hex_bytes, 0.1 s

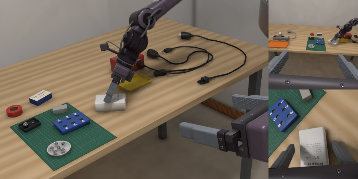R -129 631 1117, -50 84 -22, 1 26 97, 84. L 102 309 467, -63 27 73, 76 4 64, 110. Camera 1475, -3 48 88, 100 7 0

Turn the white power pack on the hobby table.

8048048208008008003C8800800800800800800000
